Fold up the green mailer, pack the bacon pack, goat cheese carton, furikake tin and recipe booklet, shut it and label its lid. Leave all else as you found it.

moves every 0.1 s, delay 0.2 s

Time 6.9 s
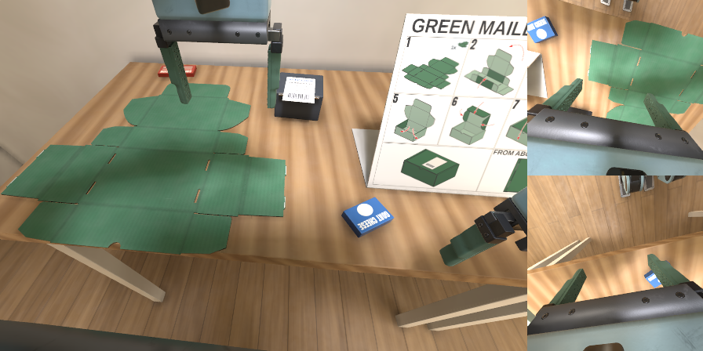C550 R573572274499600500400499509110e639545243 L488545321500600500400500508110e417503293 E505551

hold
R500497500 L500497500e501507505
R500489500e497499503 L500489499e502514511
R500481500501500500500e496495504 L500480500501500500500e504513512
R500477500e496490504 L500475500e506508509
R500475500e495488505 L500475500e508505507
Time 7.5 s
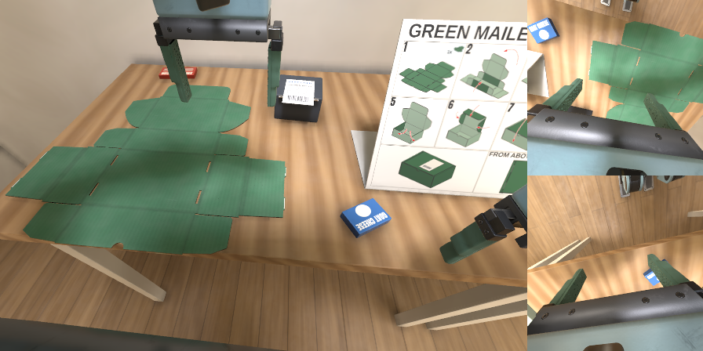C550 R573572275499600500400499509110e639548245 L488544321500600500400500508110e418509296 E505551

R500478500e496487503 L500479500e507501505
R500486500e497488499 L500487501e506501504
R500496500499500500500e499493497 L500497501499500500500e504506503
Re499497498 Le502506501
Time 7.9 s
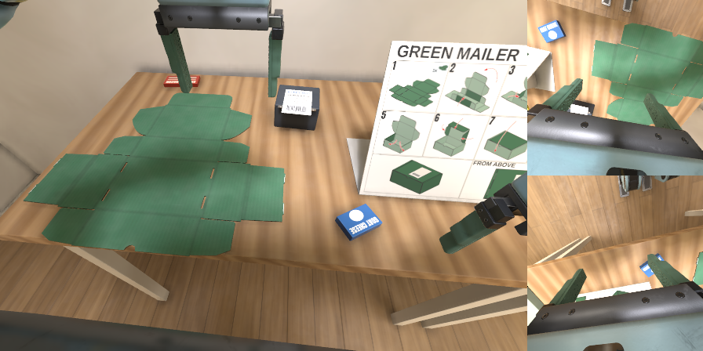C550 R574570277499600501400499509110e637550249 L488542324500600501400500508110e421518302 E505551

hold
hold
hold
E496497
L500500500 E486491
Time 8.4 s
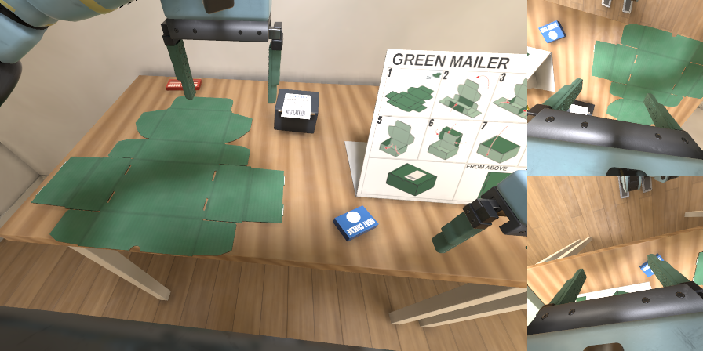C550 R574573279499600500400499509110e637553249 L489546325500600500400500508110e422524304 E505551

E479486
E481488
hold
hold
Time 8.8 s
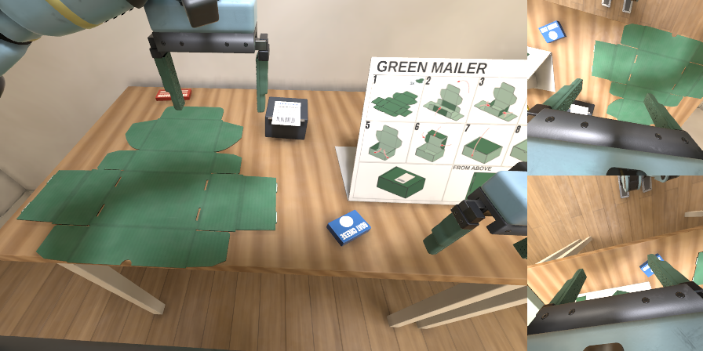C549 R572574281499600500400499505110e636553255 L484547324500600500400500504110e419525300 E503549

hold
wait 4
B500503501
B500508503
B500514505
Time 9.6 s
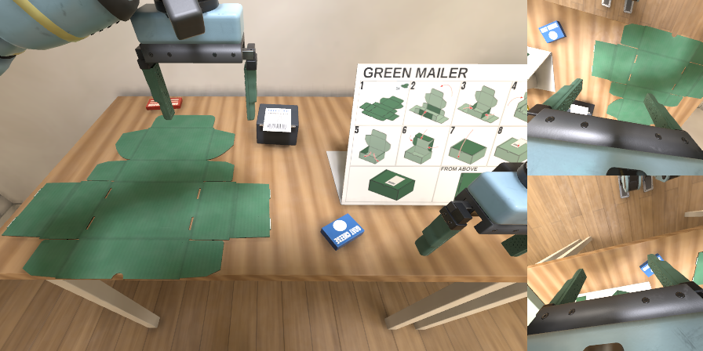C547 R570574284499600500400499501110e635554260 L481547323500600500400500500110e416525296 E501547

B500521507
B500526509
B500530511
B500532512
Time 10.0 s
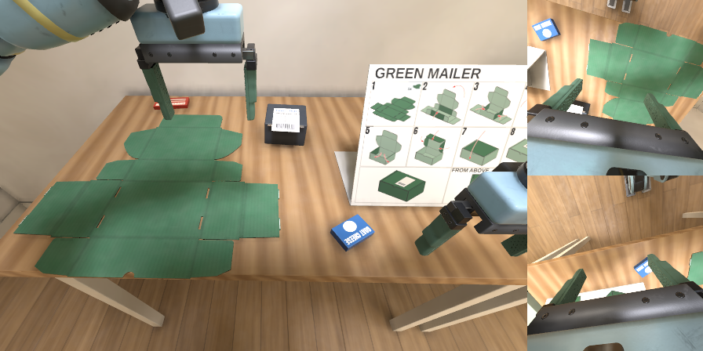C547 R569574284499600500400499501110e634554260 L480547323500600500400500500110e416525296 E501547

B501534512
B501535512
B500535512
B500533512
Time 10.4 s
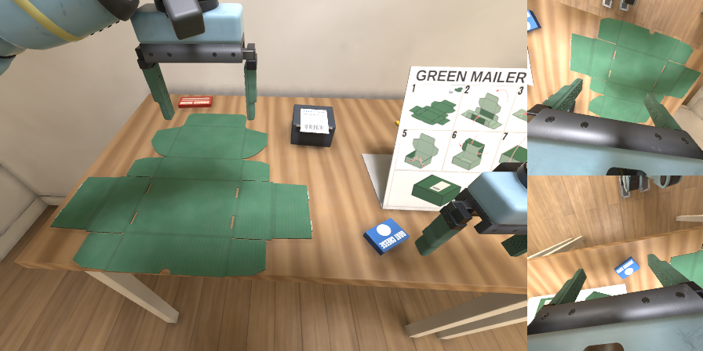C547 R570574284499600500400499501110e633554261 L481547323500600500400500500110e414525296 E501547

B500529511
B500525509
B500521507
B500516506
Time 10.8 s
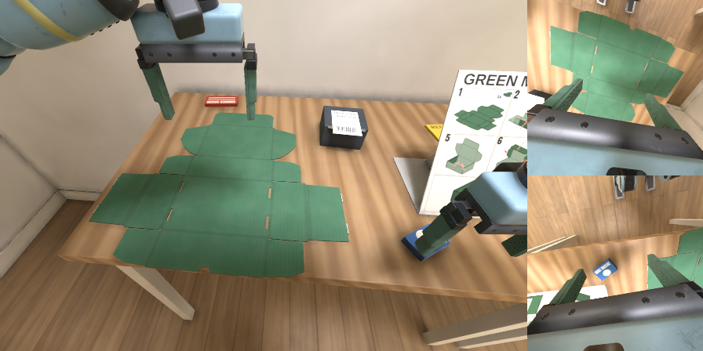C547 R570574284499600500400499501110e634554260 L481547323501600500400501500110e415525296 E501547

B500510504
hold
hold
hold
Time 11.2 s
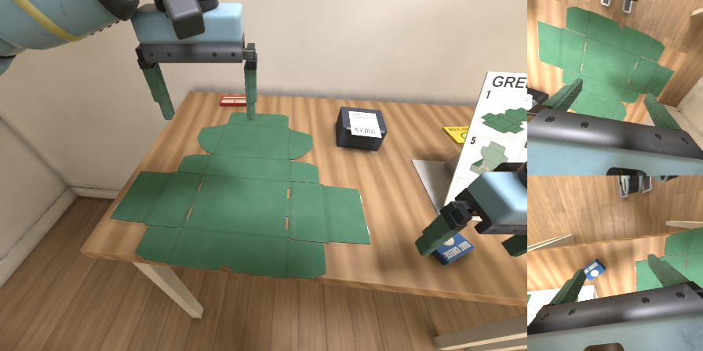C547 R570574284499600500400499501110e636554260 L481547323501600500400501500110e417525296 E501547

hold
hold
R491506520500501500482e494496511 L486515512500501500482e486498496
R484513541500502500464e486492523 L474530524500502500464e474496491
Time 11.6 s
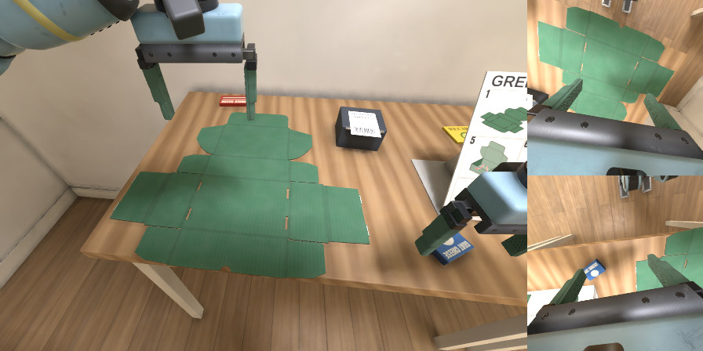C547 R569574284499600500400499501110e635554260 L481547323500600500400500500110e416525296 E501547

R480516551500502500500e482489527 L466537531500502500500e472498491
R480516550500502500465e481486526 L466536530500502500461e478506494
R481516549501502500500e479485526 L468535528500502500500e483514496
R481516549501502500476e477493526 L469536528500503500472
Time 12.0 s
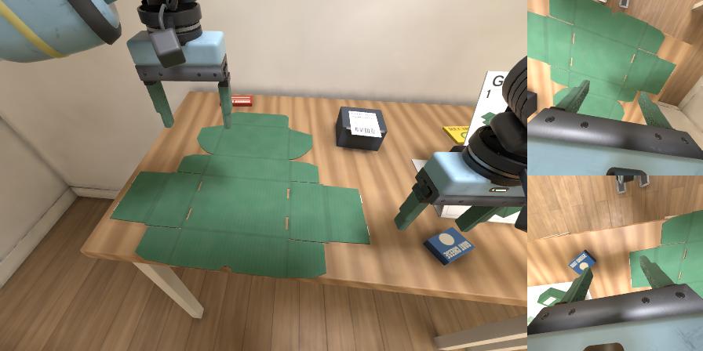C547 R564579298499600499400499503077e630551267 L471557331500600500400500502080e408524293 E501547

R481515550501502500500e471501528 L469535529
R481516550501502500478e469504527 L468536529500502500479
R480516550501502500500 L468536529500502500500
R481516549501502500482 L469536528501502500483
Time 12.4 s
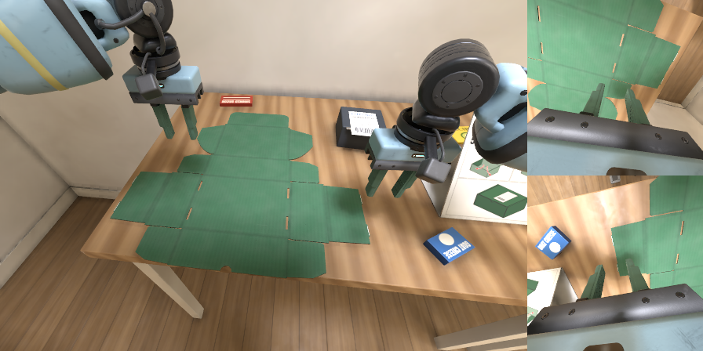C547 R555586319500600499400500506039e620548279 L457573344500600500400500506038e402531292 E501547

R481519548501502500500 L470537527501502500500
R482524545501502500494 L473540525500502500494
R487535532 L482546517
R492544517501501500500 L491549509501501501500
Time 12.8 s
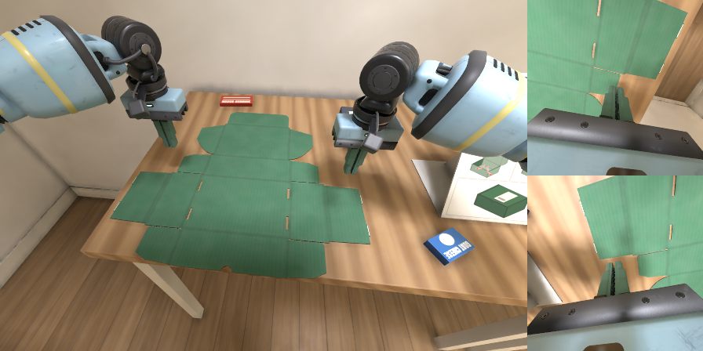C547 R547593340500600499400500509003e605550290 L443589356500600500400500509003e401539292 E501547

R497537507e493514501 L498538503
R500523502 L500522501
R500510500 L500510500
R500505499
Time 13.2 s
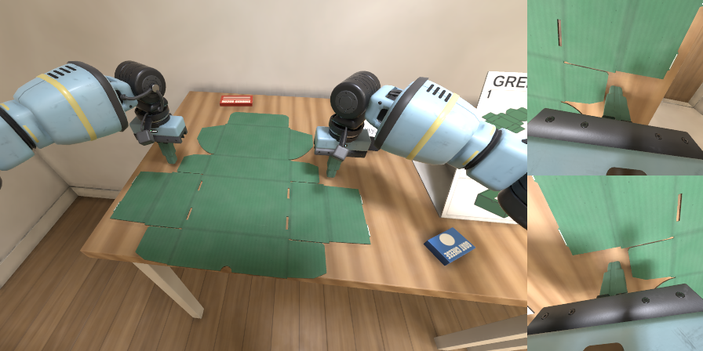C547 R543609349500600500401500511000e596557293 L438608361500600500401500511000e403548293 E501547

hold
hold
R491503500 L505502498
R484501502 L509502496
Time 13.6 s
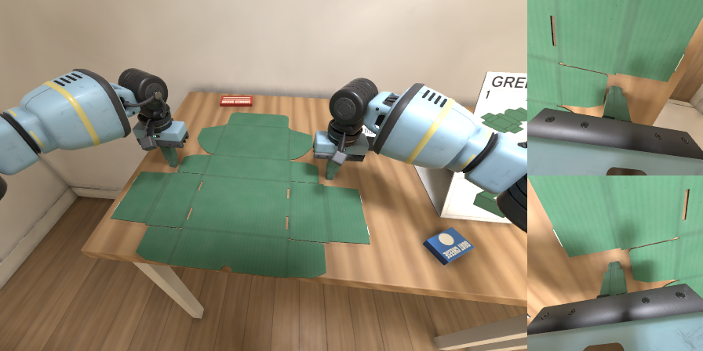C547 R543611350500600501401500511000e596557293 L438610361500600500401500511000e403550293 E501547

R482501502 L511502496499500499500
R489501501 L509502497
R494500500 L508501498
R494499500500499501500 L508499498
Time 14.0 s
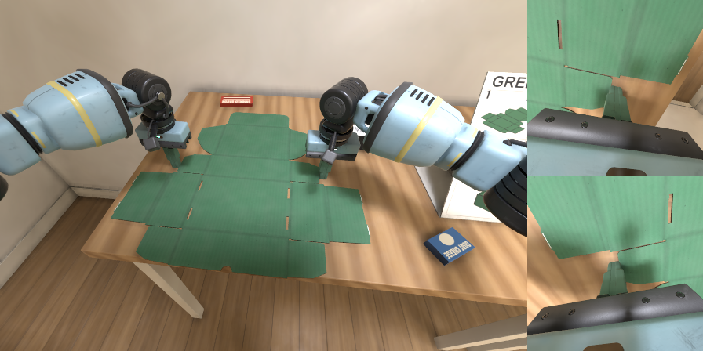C547 R539611350500600500401500511000e593557294 L440610360500600500401499510000e403550293 E501547

R494497500 L508497498
R494494500 L508495498
R493490500 L509491499
R491488500 L510488499
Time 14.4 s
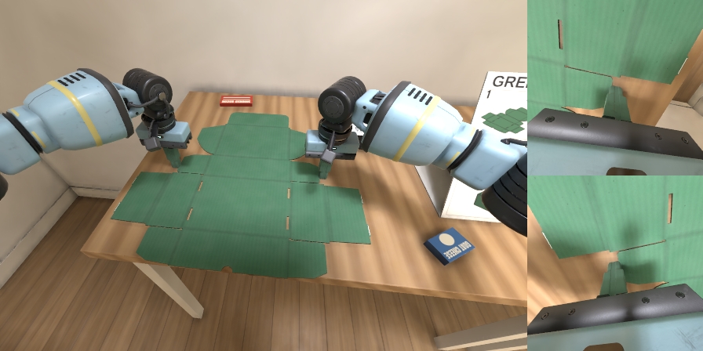C547 R539610350502600500401502511000e592557294 L440610360498600500400498510000e403549293 E501547

R490486500 L512486498
R489485501 L513485498
R487486501 L514486498
R488489501 L513489498
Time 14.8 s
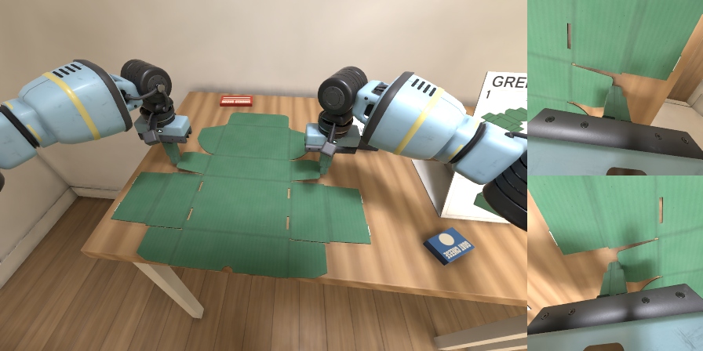C547 R538606350502600500401502511000e591555295 L441606360498600500400498510000e403547294 E501547

R499498499500500505500 L502498500499501495500
R511508498501500508500 L490508501499501492500
R514521498501500511500 L487520501499500489500
R509525499501500512500e523516487 L491524501499500488500
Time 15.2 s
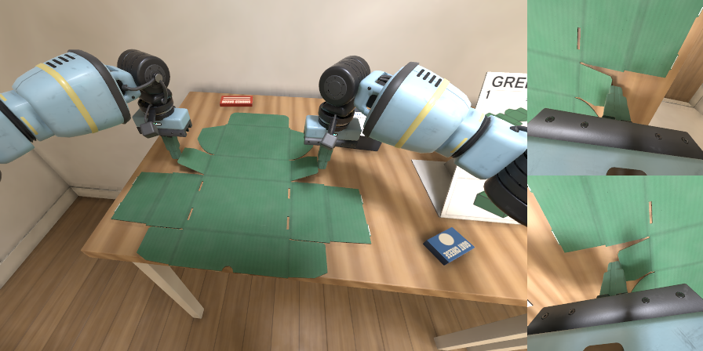C547 R537602350498600500401498511000e591553295 L442602360502600499401502510000e404545294 E501547

R504518499501500508500 L496518500499500491500
hold
hold
L500500500
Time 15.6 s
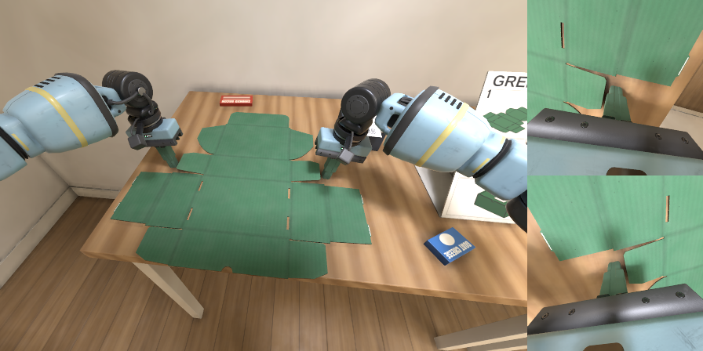C547 R541610350485599502402485511000e600559290 L439610360516599498402516510000e399552291 E501547

R499501500500499501500 L501501500500500499500
R494501501501499508500 L506501499499500493500
R489500501501500515500 L511500498498499486500
R489497500501500518500 L512496498498499482500
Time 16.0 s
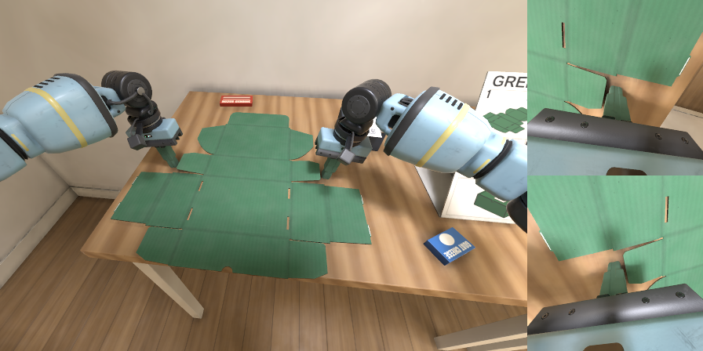C547 R540610350483598502402482510000e600559290 L439610360518598498402518510000e399552291 E501547

R490493501502500518500 L511493498498500481500
R487488501502500518500 L513488498498501482500
R484485501502500517500 L516486498498501484500
R481485501502499511500 L520486498499501489500
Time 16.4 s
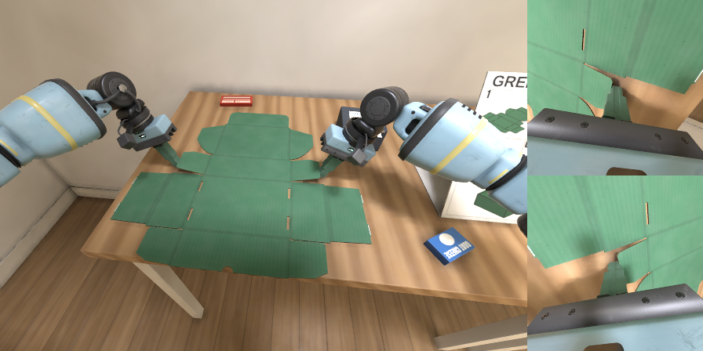C547 R537608350461592504408461510000e605564287 L442608359539592496408539509000e396555289 E501547

R482486502501500505500 L519486499500500494500
R481486502500500500500 L519486498500500499500
R479490502499500496500 L520489497500500504500e506489505
R478496503499500491500 L522495498501500510500
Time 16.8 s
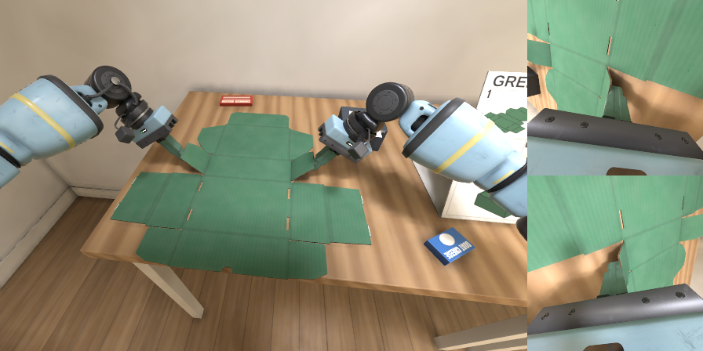C547 R530601351447584506416446509000e605566286 L450601359554584495416554508000e396556288 E501547

R477501503499500487500 L523501498502500514500
R477505502498500484500 L523506497502500516500
R478508503498500482500e460482518 L522508497501500518500
R481512503498500481500 L519512498501500519500
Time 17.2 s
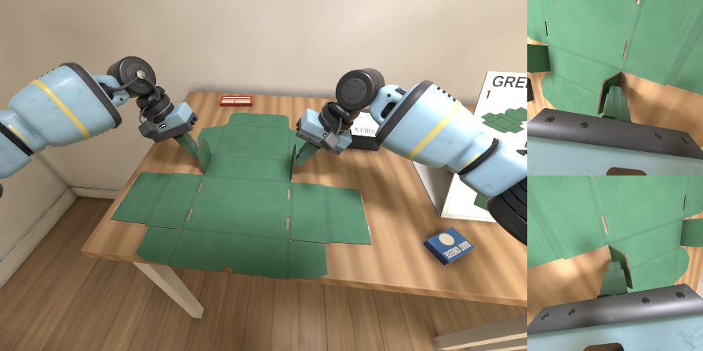C547 R520600352460592504409460509000e595562292 L459599358540592496409540509000e400552292 E501547

R484515502498500481500 L517515499502500518500
R488517501498500482500 L512517499502500518500
R492515501499500483500 L508515499502500517500
R496509501499500489500 L504509500501500511500
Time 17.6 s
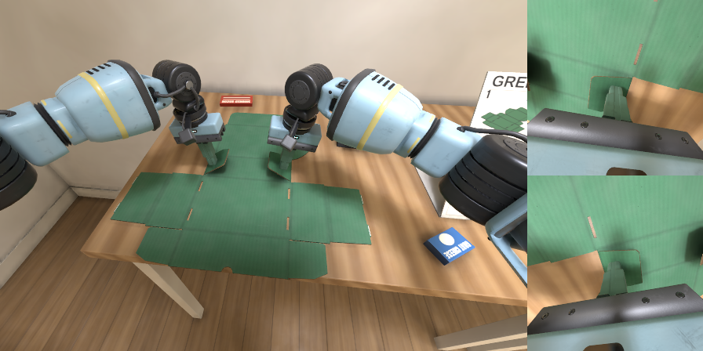C547 R512604353484599501402484510000e577555298 L467604357516599498402516510000e411548297 E501547

L501503500
hold
hold
hold
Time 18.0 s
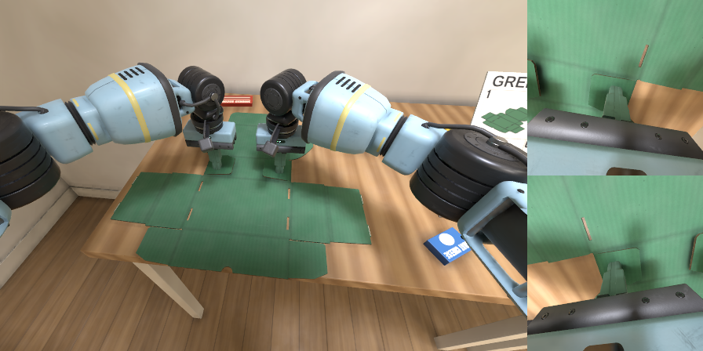C547 R510608353500600500400500510000e566554300 L469608357500600500400500510000e419547299 E501547

R512481498 L487482502
R525464494 L473465502
R532464486 L465463496
R532476475e546490492 L463475485
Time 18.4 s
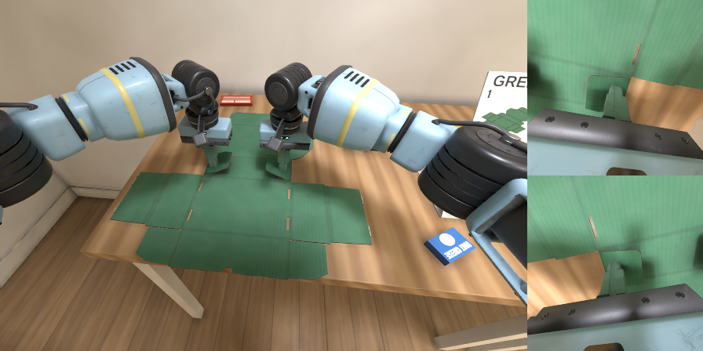C547 R514602352500600500401500510000e569553299 L465603357500600500400500510000e418546298 E501547

R526490463 L466489471
R518500453 L472499458500500500500
R513505448 L475505452
R512506447 L476506451e458500471
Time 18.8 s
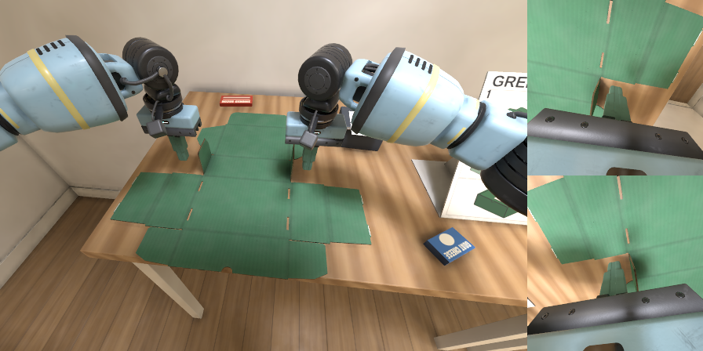C547 R526594340500600500400500510000e587549297 L450594348500600500400500510000e401541293 E501547

R512506447500501500500 L477507451
R512507447 L478507451
R511508447499500500500e524505486 L477508451
R511511449e521505486 L478510453
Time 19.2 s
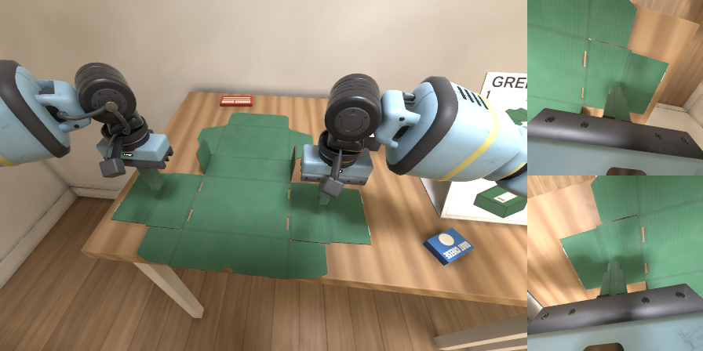C547 R532597317500600501401500511000e602553291 L440597327500600500400500510000e382542280 E501547

R508521459e516511488 L483521462
R505532471 L489532474
R502531486 L494531487
R500521496 L498521497
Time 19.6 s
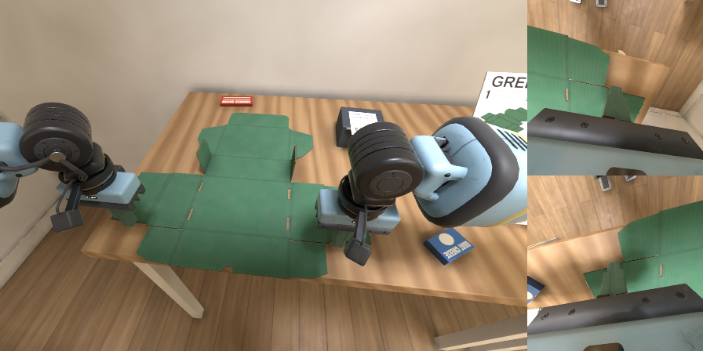C547 R536604298500600501401500510000e611556285 L432603309500600500400500510000e370544266 E501547

R500511499 L500510500
hold
hold
R495502500 L506503498
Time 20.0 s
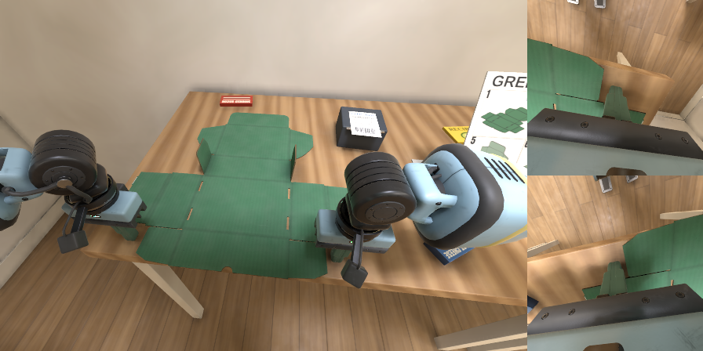C547 R536610296500600501401500511000e612561283 L431610307500600500400500510000e368547263 E501547

R491501500 L511502496
R489501500 L513502496e504497507
R491501501 L510502498
R494500501 L507501499
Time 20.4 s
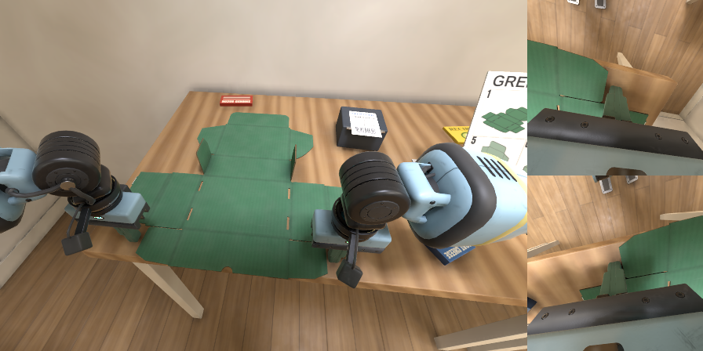C547 R534610295501600500401501510000e611561284 L433610306499600500400499510000e369547264 E501547

R496499501 L504500499
R496497501 L505497499500501499500
R496494501 L505495499
R495490501 L506491500
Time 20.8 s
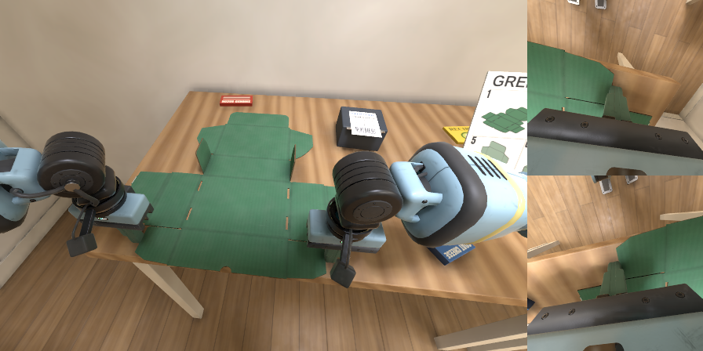C547 R533610295501600500401501511000e609561285 L434610305499600500400499510000e370547266 E501547

R494488501 L507489500
R492487501 L508487500
R491486501 L510485499
R489486501 L511486499
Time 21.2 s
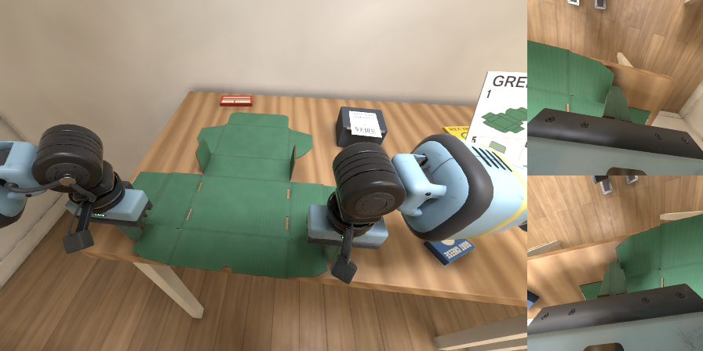C547 R532606296502600500401502511000e608560286 L435606305498600500400498510000e370545266 E501547

R490488501 L510489499
R502497500501500505500 L499498500499501495500
R513508498501500508500 L488508502499501492500
R515519498501500511500 L486519502499500489500
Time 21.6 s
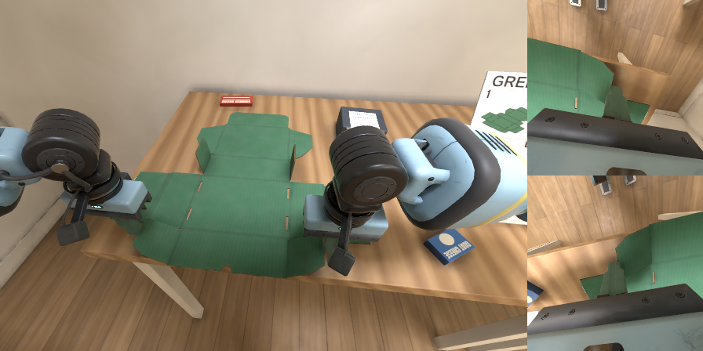C547 R530601296502600500401502511000e606557288 L437601305498600500400498510000e371543268 E501547

R509525499501499512500e530513473 L491524501499500488500
R504518500501499508500 L495518500499500492500
R501506500501500503500 L498506501500500497500
L500501501
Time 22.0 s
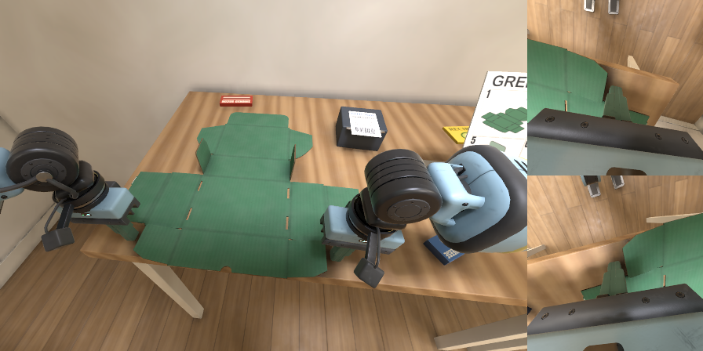C547 R535608295487599501401487510000e617561279 L432608306513599498401513510000e365547259 E501547

hold
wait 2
L501499500
hold
L501500500
